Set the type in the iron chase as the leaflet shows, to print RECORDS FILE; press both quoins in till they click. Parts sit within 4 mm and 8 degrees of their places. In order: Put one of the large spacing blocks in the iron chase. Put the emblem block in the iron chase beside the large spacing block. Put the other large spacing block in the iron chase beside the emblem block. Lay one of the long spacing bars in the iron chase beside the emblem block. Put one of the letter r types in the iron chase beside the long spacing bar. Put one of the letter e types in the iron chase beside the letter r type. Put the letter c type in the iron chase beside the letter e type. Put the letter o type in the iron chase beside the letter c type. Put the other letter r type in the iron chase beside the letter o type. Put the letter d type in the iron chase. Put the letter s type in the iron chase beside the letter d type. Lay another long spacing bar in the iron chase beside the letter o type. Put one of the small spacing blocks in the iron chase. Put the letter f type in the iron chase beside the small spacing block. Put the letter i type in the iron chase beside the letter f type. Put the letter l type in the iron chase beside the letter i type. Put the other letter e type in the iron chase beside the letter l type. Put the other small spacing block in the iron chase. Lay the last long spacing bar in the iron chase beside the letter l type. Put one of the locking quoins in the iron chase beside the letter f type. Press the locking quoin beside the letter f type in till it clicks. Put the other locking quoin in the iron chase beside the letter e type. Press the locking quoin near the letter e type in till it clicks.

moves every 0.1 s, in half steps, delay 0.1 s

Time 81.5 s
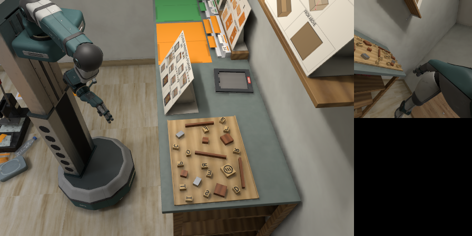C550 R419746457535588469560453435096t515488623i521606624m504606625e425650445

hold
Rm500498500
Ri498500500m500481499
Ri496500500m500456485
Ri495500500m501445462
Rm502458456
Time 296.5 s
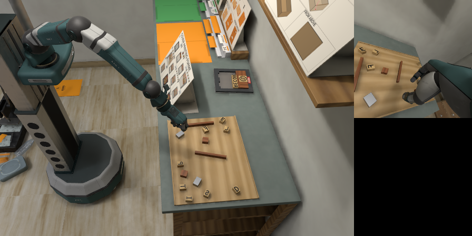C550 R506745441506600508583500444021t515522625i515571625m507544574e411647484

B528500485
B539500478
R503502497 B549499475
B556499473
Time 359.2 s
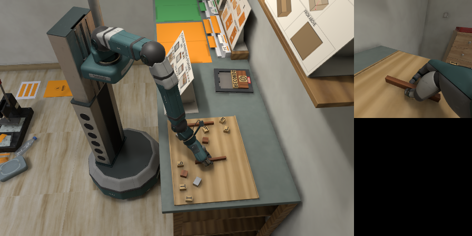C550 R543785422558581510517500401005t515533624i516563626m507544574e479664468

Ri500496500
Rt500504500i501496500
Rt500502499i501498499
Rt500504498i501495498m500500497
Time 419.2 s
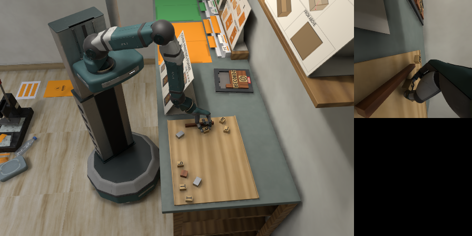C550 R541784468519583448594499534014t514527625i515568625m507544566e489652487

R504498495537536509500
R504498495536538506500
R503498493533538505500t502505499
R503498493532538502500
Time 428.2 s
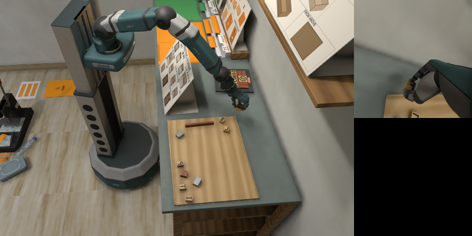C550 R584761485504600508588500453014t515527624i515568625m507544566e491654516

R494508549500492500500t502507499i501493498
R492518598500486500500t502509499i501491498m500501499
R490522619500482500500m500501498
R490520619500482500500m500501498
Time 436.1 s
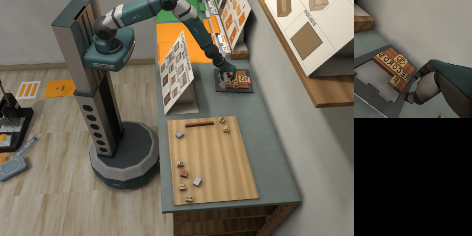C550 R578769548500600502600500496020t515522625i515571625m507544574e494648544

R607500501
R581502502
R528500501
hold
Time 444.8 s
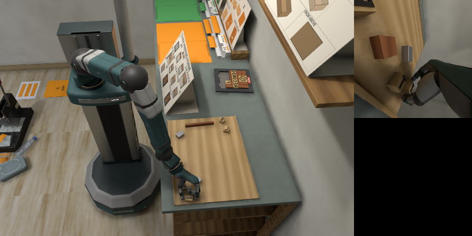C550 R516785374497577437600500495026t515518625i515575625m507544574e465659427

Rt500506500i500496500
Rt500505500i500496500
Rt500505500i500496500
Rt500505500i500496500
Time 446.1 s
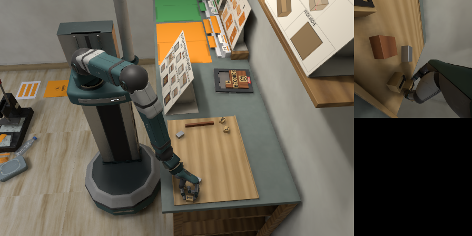C550 R516784374497577437600500495013t515528624i515569625m507544568e465659427

R502502498502502500500
R501500496518512498500
R501498494532526497500
R503496493538532494500
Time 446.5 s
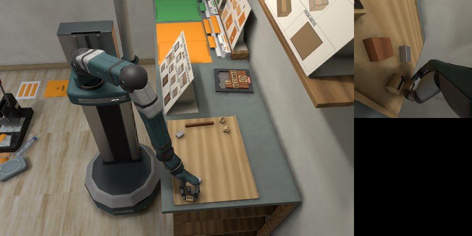C550 R517785373494583444599500489014t515528624i515569625m507544567e465659427

R503496493537536492500
R501498494537538490500
R501498494532538489500
R501498494529540485500
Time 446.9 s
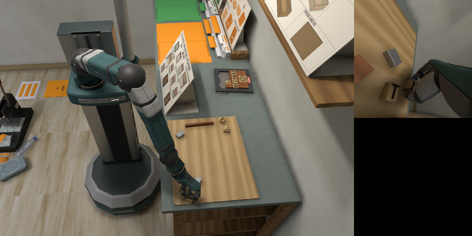C550 R517785373489595471593500463014t515528624i515569625m507544567e463657426

R499500494527542484500
R497500495527542484500
R495500495525542482500
R495500495522542479500
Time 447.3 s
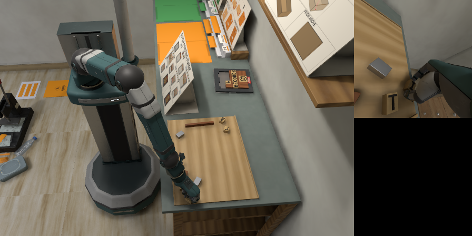C550 R517785373495600494577500436014t515528624i515569625m507544567e462657425

R495502497519542477500
R495502497517540478500
R493502497516538478500t502505499
R495500497509524486500
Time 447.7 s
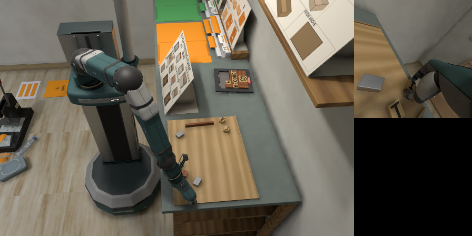C550 R516785373512599508554500416014t515528624i515569625m507544567e461657423

R498496498503508493500
R500484500
R500468500498498502500
R502456502494484512500
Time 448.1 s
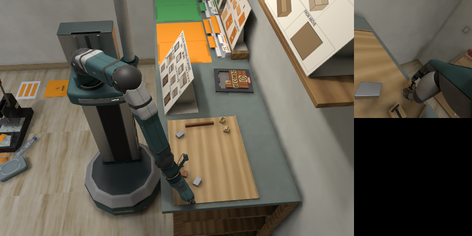C550 R516782372518598509547500412014t516527624i515569625m507544567e460656423

R511452504488470519500
R548456505491470514500
R586464507497480507500
R607468509500484502500
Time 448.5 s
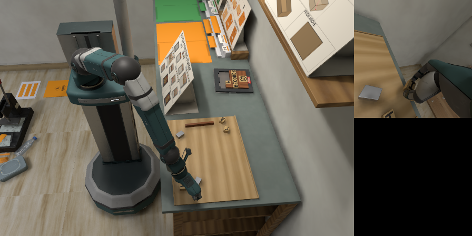C550 R523773373507600505562500422014t516527624i515569625m507544567e460650426

R609468510500486500500
R607466511500488498500
R607468513500488498500
R607468513500488498500
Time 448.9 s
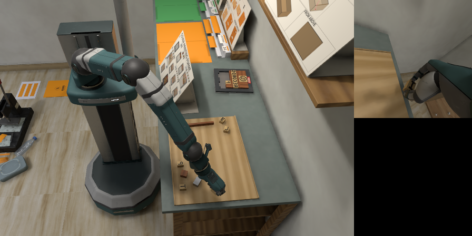C550 R546766375506600506570500429014t516527624i515569625m507544567e467655431

R601470510500490498500
R561480507500494498500
R521492503
R502498502
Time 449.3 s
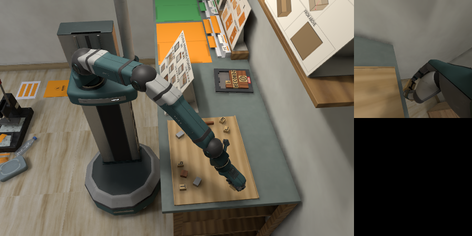C550 R562761377505600507574500433014t516527624i515569625m507544567e473665434

hold
hold
hold
R482476510
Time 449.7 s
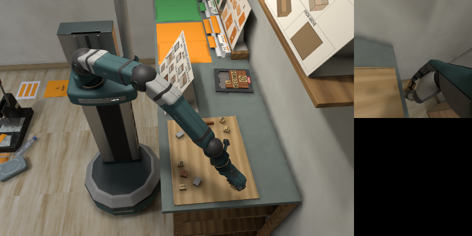C550 R563761377506600506574500433014t516527624i516569625m507544567e473665434

R469456519
R477462516t499505499
hold
hold
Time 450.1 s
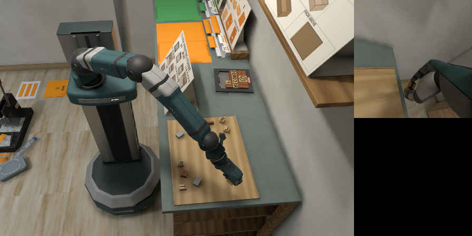C550 R558755380507600506574499433014t516527624i516569625m507544567e471655436

R500502498
hold
R498498500
B495500503
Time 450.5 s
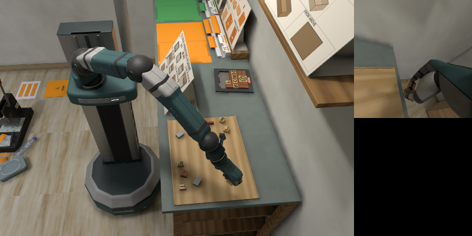C550 R558755379506600506574500433014t515527624i515569625m507544567e471655436

B487500509
B477500516
B468499522
R501498504 B459499528
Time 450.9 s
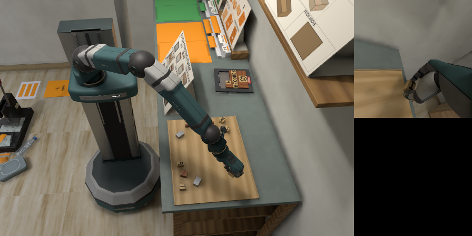C550 R562755392506600507576500436014t515527624i515569625m507544567e472655443

B451499532
B445498537
B440498543
B435497545
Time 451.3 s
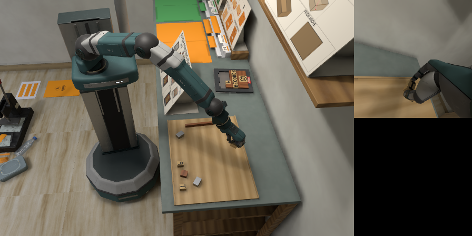C550 R569755431505600507583500444014t515527624i515569625m507544567e474655470

B432497547
R498498502 B430497548
B430497548
B432497547
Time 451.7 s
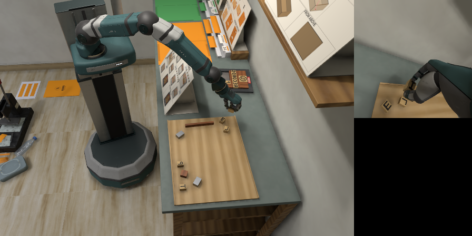C550 R572755484504600508590500457014t515527624i515569625m507544567e473655508

B435497545
B438497543
Rt501505499 B443498539
B449498534
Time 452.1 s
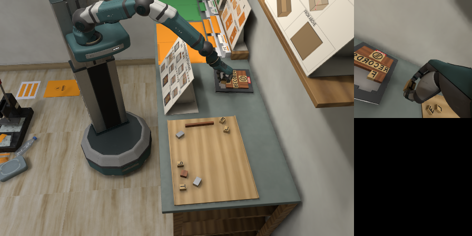C550 R568755535503600508595500469014t515527624i516569625m507544567e466655546

B457498530
R500500498 B465499524
B474499516
R500500494 B483499511
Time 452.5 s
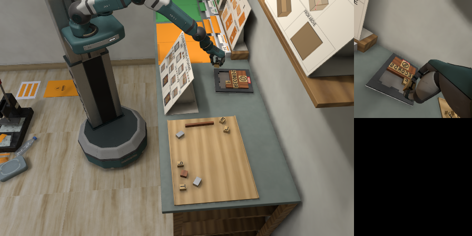C550 R561755566502600508597500477014t516527624i515569625m507544567e458655571

B493500506
B505500508
R502502499 B520500521
R502502501 B534501538
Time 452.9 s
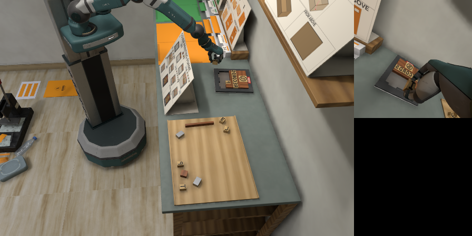C550 R561755570502600508598499479014t516527624i515569625m507544567e457655575

B546502552
R501502503 B554503560
R502500501 B559503563
B559504562
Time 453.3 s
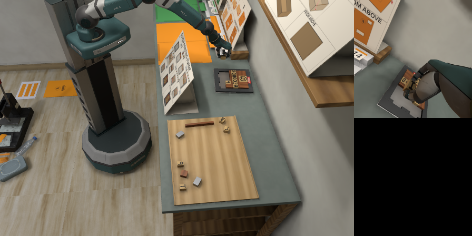C550 R575755584501600509600500494014t516527624i516569625m507544567e470655573

B556503559
B548503550
B537502538
R497498501 B524501524
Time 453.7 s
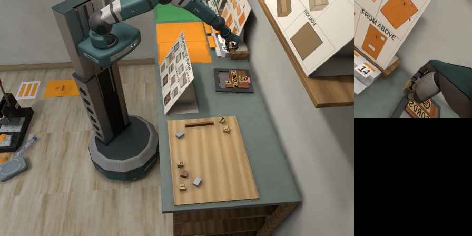C550 R589755601499600509599500511014t516527624i516569625m507544567e487655573

hold
R497498498
hold
hold
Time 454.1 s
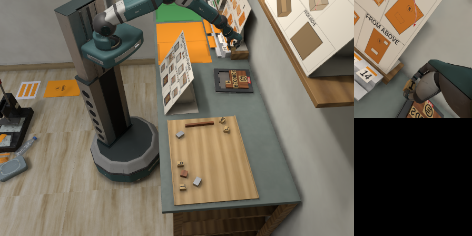C550 R591755604499600509599500513014t516527624i515569625m507544567e492655573

hold
hold
hold
R484520458500504500500t501507499i501493499m500500499
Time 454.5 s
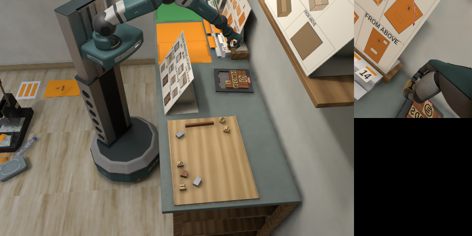C550 R591755603499600509599500513014t516527624i515569625m507544567e492655573

R471540413498510499500t501509498i501491498m500501498
R464548395498512499500
R463548397497512500500i501490498m500501498
R464548398497512500500m500500498
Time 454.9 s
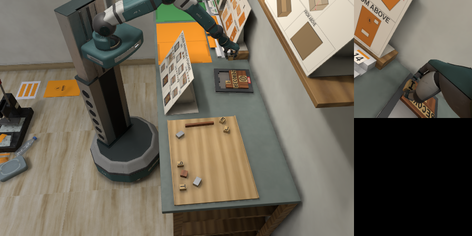C550 R585763586500600508600499506014t516528624i516568625m507545565e492652567

R466548399497512500500
R470550410497512500500
R476550429500510500500
R487532460
